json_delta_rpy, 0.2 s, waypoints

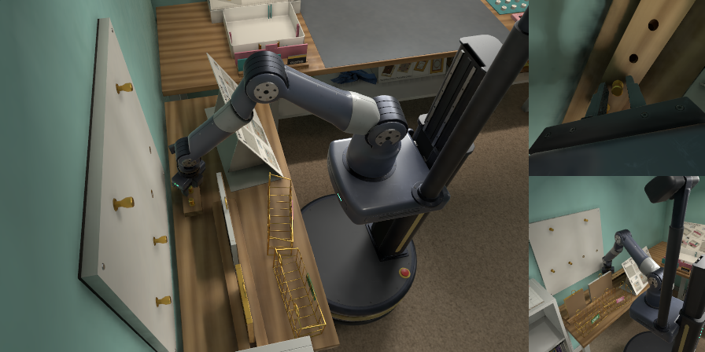R 625 -99 46, 12 -12 -98, -71 -71 0, 32. Base. Camera 525 661 1136, -12 -57 -81, -98 20 0

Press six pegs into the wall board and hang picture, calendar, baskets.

{"arm": {"position": {"x": -0.3, "y": -0.5, "z": 0.1}, "grip": 0.00}}
